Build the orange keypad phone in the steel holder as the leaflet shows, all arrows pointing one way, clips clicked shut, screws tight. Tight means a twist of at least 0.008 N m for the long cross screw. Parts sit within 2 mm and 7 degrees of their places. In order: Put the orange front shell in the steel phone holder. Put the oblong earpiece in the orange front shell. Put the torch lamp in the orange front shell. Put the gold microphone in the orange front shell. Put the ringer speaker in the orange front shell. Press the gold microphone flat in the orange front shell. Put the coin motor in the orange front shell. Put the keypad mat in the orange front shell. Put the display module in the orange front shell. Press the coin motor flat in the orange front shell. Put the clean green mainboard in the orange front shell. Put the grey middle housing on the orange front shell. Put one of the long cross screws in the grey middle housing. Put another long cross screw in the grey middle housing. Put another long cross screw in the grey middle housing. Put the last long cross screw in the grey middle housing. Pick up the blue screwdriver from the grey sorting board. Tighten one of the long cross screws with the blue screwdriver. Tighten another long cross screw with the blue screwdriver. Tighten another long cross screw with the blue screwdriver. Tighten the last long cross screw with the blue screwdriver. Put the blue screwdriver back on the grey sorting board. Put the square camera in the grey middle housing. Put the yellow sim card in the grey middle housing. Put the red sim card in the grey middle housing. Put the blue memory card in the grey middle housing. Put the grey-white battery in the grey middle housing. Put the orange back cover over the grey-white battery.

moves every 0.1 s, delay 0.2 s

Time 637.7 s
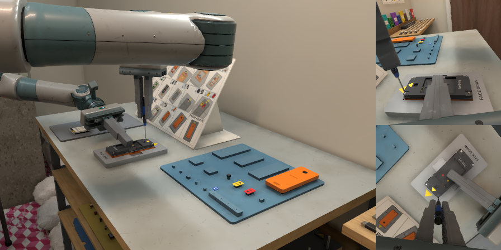C519 R469581489499600499410500543013e510518415 L460596475565534432428500431000e332562529

R499501500501501500500
hold
hold
R499501500500515500500
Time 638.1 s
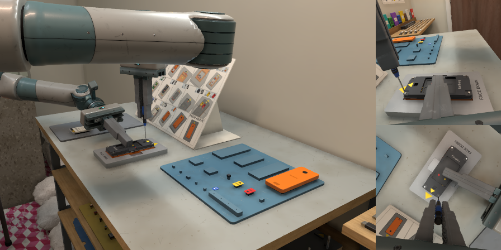C519 R469581489500600500413500549013e510518415 L459596475565534432428500431000e332562529

R499501500500537500500
R499501500500557500500
R499501500501567499500e500502500
R499501500501570499500
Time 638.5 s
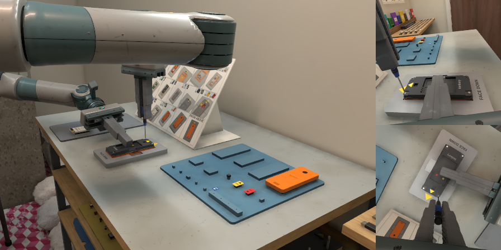C519 R469581489500600499428500569013e510518415 L460596475565534432428500431000e332562529

R499501500500570499500
R499501500500570500500
R499501499500570500500e500502500
R499500499501556500500
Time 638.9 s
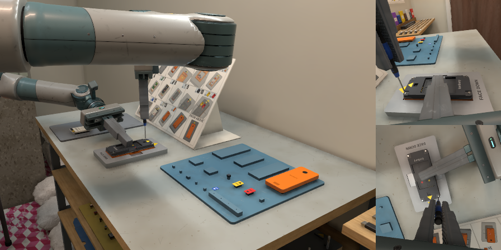C519 R469581489500600500503500600013e510519415 L459596475565534432428500431000e332562529

R499496499501514500500
R499494500500471500500
R499493501500442499500
R499496501500433499500
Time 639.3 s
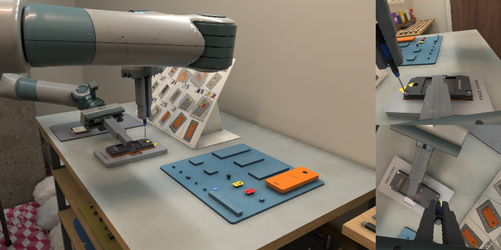C519 R469581489500600500553500585013e510519415 L460596475565533432428500431000e332563529

R498498500500431500500e499497503
R499499500500430500500
R499499500500430500500
R498499500500430500500
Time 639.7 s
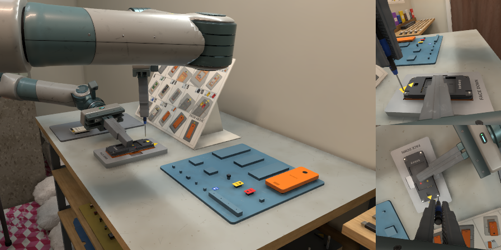C519 R469579489500600500472500596013e510517415 L460596475565534432428500431000e332562529

R498499500500430500500
R498499500500430500500e500498501
R498499499500430500500
R498499499500431500500
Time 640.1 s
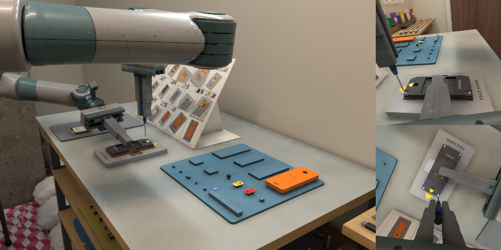C519 R469579490500600500409500542013e510517416 L460596475565534432428500431000e332562529

R498498500500431500500
R499499500500430500500
R499499500500430500500e500497501
R499499499500430500500
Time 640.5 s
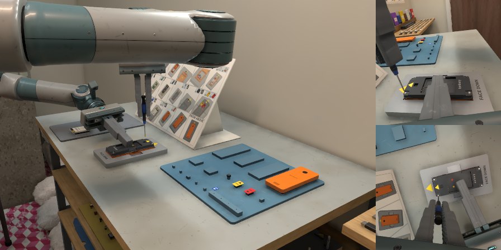C519 R469579489500600500408500460013e510517416 L460596475565533432428500431000e332563529

R499498499500430500500
R499499498500430500500
R499499499500430500500
R499500499500431500500
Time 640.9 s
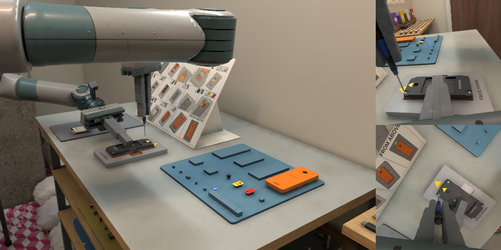C519 R469579489500600500470500405013e510516415 L460596475565533432428500431000e331563530

R499499499500431500500e499499502
R499499499500430499500
R499499499500430499500
R499500499500430499500
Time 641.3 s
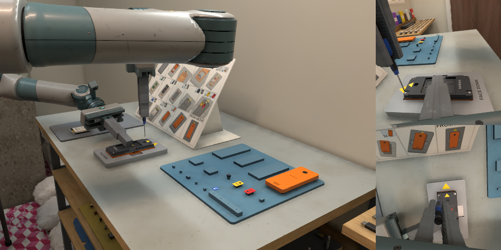C519 R469579489499600500551500414013e511516415 L460596475565534432428500431000e332562529

R499499499500430500500
R500500500500430500500e500497501
R500502500500436500500
R499504500500473499500
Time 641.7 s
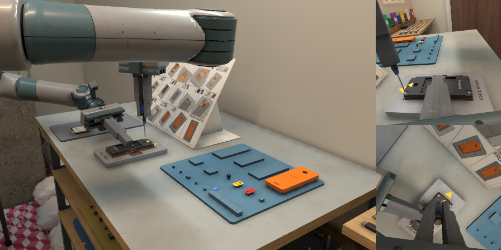C519 R469579489500600500598500482013e511516415 L460596475565533432428500431000e332562529

R498504500500518500500
R498503500500553500500
R498501500500566500500
R498501500500569500500
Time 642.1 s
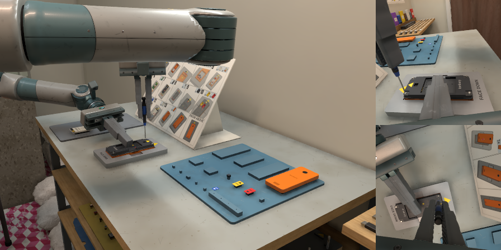C519 R469581489500600500600500504013e511516415 L460596475565533432428500431000e332563529

R498501500500570500500e499500503
R498501500500570500500
R498501500500570500500
R498501500501570500500
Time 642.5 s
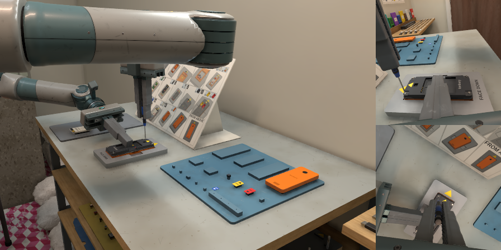C519 R469581489501600500570500428013e510516416 L460596475565534432428500431000e332563530

R498501500501570501500
R499501500501571501500
R499501500501571501500
R498501500500570500500e499502502
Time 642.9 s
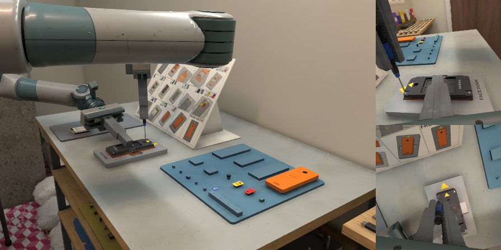C519 R469581489501600500493500400013e510518416 L460596475565534432428500431000e332563530

R498501501500570500500
R498501501500563500500
R499501500501542500500
R499501500501520500500
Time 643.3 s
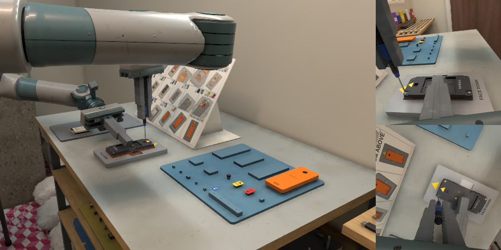C519 R469581489500600499427500432013e510518416 L460596475565534432428500431000e332562529

hold
hold
hold
R498501500501524500500
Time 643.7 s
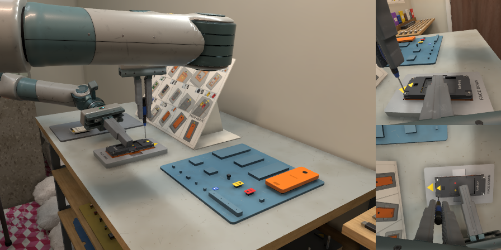C519 R469581489500600500407500463013e510518416 L460596475565534432428500431000e332563529

R499501500501547500500
R499501500501564500500e500500500
R499501501500569500500
R499501501500570500500
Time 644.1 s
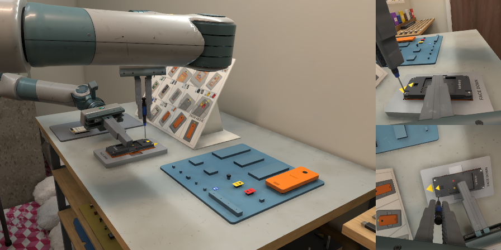C519 R469581489500600500400500496013e510519415 L460596475565534432428500431000e332563529

R499501500500570500500
R499501500501570499500
R499501500501570499500
R499501500501570499500
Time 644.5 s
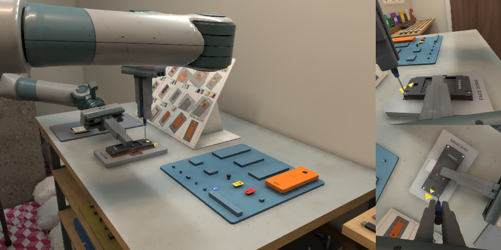C519 R469581489500600499430500572013e510519415 L460596475565533432428500431000e332563529

R499501500501570500500e500501500
R499501500500570500500
R499501499500570500500
R499499499500549500500
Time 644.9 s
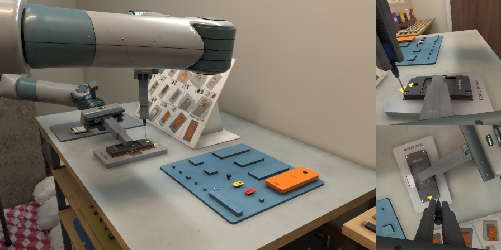C519 R469581489500600500507500600013e510520415 L460596475565534432428500431000e332563529

R499496500500505500500
R499493500500463500500
R499493500500439500500
R499496500501432500500
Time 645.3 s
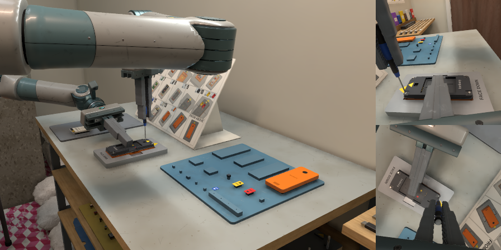C519 R469581489500600500552500585013e510520415 L460596475565533432428500431000e332563529

R498498500501431500500e500498500
R499499500500430500500
R499499500500430499500
R498500500500430499500
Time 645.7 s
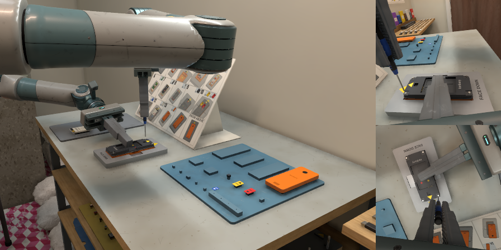C519 R469579489500600500468500595013e510519415 L460596475565534432428500431000e331562529

R498499500500430500500e500498501
R498499500500430500500
R499499500500430500500
R498499500500431500500
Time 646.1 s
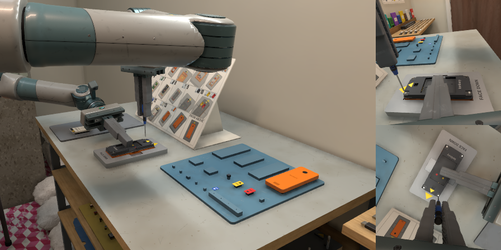C519 R469579489500600500407500538013e510518416 L460596475565533432428500431000e332562529

R498499499500431500500
R498499499500430500500e500497501
R499499499500430500500
R499499500500430500500
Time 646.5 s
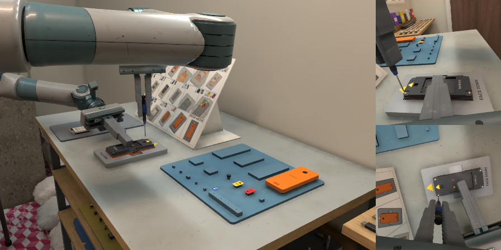C519 R469579489500600500406500466013e510518416 L460596475565533432428500431000e332562529

R499499500500430500500
R499499499500430500500
R499499499499430500500
R499499499499431500500e499497503
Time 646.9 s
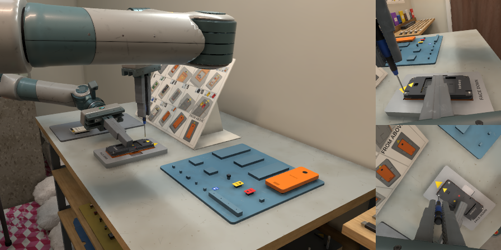C519 R469579489500600500464500407013e510517415 L460596475565533432428500431000e332563529

R499499499500431500500
R499499499500430500500
R499499499500430500500
R499499499500430499500
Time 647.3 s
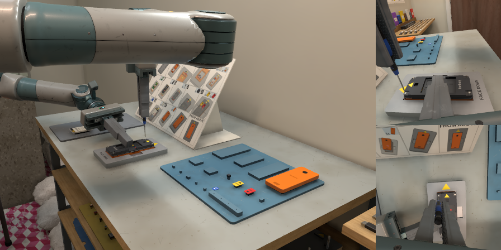C519 R469579489500600500555500416013e510517415 L460596475565534432428500431000e332562529

R499499500500430500500
R499501500500430500500e500497501
R499503500500441500500
R499504499500480499500
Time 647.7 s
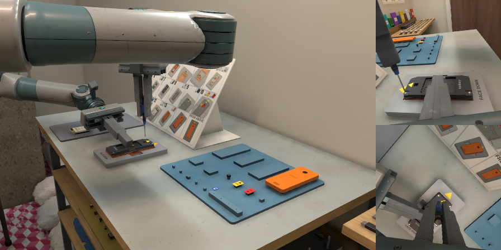C519 R469579489500600500599500487013e510517415 L460596475565534432428500431000e332563529

R499504499500522499500
R499503499500551500500
R498501500500560500500
R498500500500562500500
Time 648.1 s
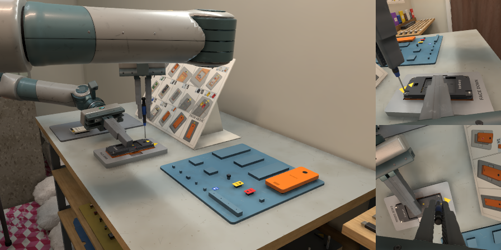C519 R469581489500600500600500503013e510517415 L460596475565533432428500431000e332563529

R498500500500563500500
R498500500501563501500e500500500
R498500500501563501500
R498500500501563501500
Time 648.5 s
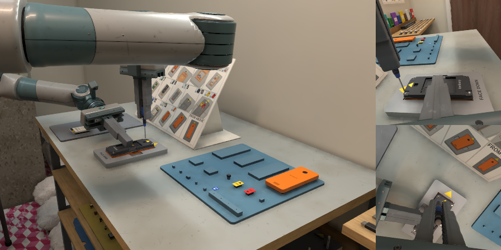C519 R469581489501600500574499433013e510518415 L460596475565534432428500431000e332563529

R498500500500558500500
R498500500500540500500
hold
hold
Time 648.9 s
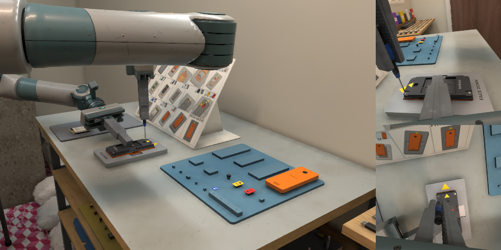C519 R469581489501600500511500401013e510518416 L460596475565534432428500431000e332563530

hold
R499500500500500501500
hold
hold
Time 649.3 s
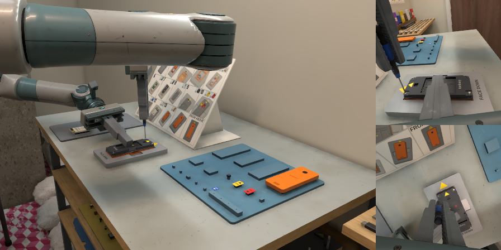C519 R469581489501600500501500400013e510518416 L460596475565534432428500431000e332563530

R498500500500521500500
R498500500500538500500
R498500500500536500500
R498500500501520500500
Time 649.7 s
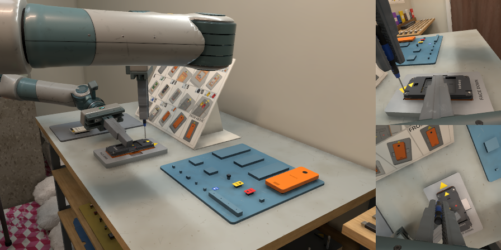C519 R469581489500600500488500401013e510518416 L460596475565534432428500431000e332563530

hold
hold
R499500500500500501500
hold
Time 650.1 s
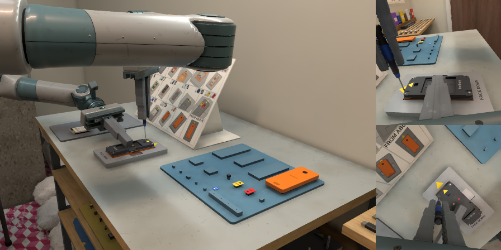C519 R469581489501600500463500407013e510519416 L460596475565534432428500431000e332563530

hold
R498500500500511500500
R498500501500522500500
R498500501500531500500
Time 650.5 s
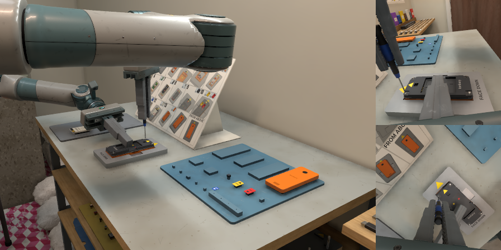C519 R469581489500600500463500407013e510519416 L460596475565534432428500431000e332563530

R498500500501533500500
R498500500501534500500
R499500499501534500500
R499500500501534501500e500501499
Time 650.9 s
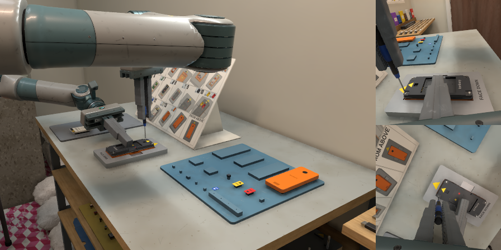C519 R469581489501600499433500426013e510519416 L460596475565534432428500431000e332563530

R499500500501534501500
R499500501501534500500
R499500501500533500500
R499500501500533500500
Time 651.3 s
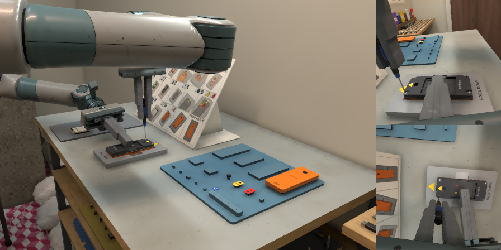C519 R469581489500600500409500460013e510519415 L460596475565534432428500431000e332562529

R498500501501533500500
R498500500501534500500
R498500500501534500500e500501500
R499500500501534500500
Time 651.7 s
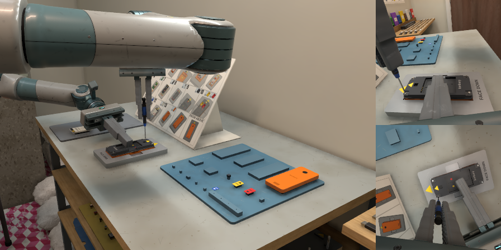C519 R469581489500600499400500494013e510520416 L460596475565534432428500431000e332563529

R499500500501534500500
R500500500501533500500
R500500500501533500500
R499500501501534500500
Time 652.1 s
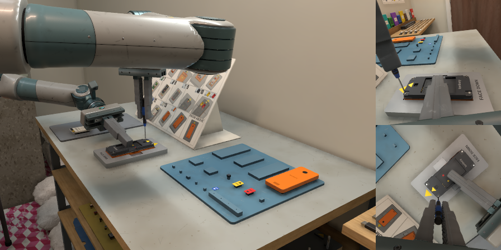C519 R469581489500600500408500539013e510520416 L460596475565534432428500431000e332563529

R499500501500534500500
R499500501500534500500e499498503
R498500500501533500500
R499500499501534499500
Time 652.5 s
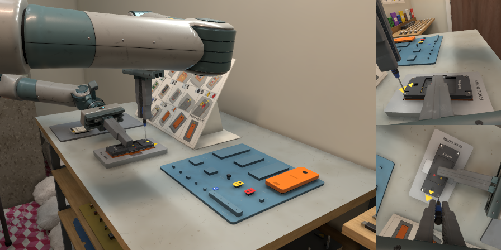C519 R469581489500600499428500569013e510521416 L460596475565534432428500431000e332563529

R499500499501534499500
R500500499500534500500
R500500500500533500500
R499499500500496500500 L499499500500500500500
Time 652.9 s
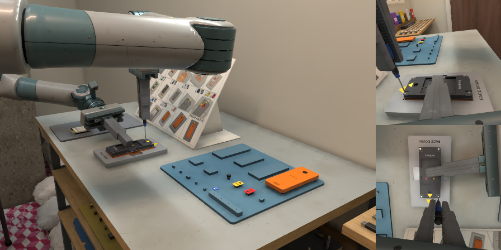C519 R469581489500600500461500592013e510520415 L460596475565533432428500431000e332563529

hold
hold
hold
hold
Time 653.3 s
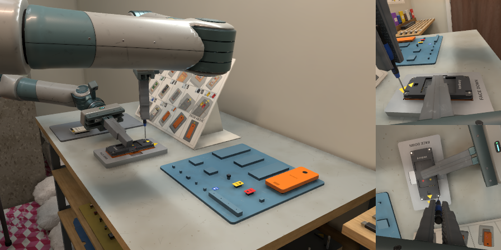C519 R469581489500600500469500595012e510521416 L460596475565533432428500431000e331563529

R498497499
R498494499500496500500
R499491499500479500500
R500490498500460500500
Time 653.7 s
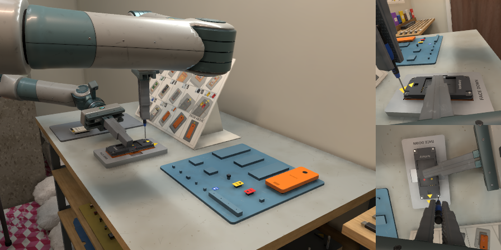C519 R469581489500600500467500595012e510521415 L460596475565533432428500431000e332563529

R500491498500446500500
R501493497500440500500e501495498
R501494496500438500500e501494498
R502495495501437500500e502494495
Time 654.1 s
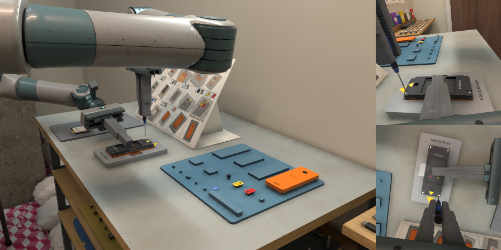C519 R469578489500600500427500569012e510519415 L460596475565533432428500431000e331562529

R501496495501437500500
R502497495500437500500
R501498495500437499500
R502498495500436499500
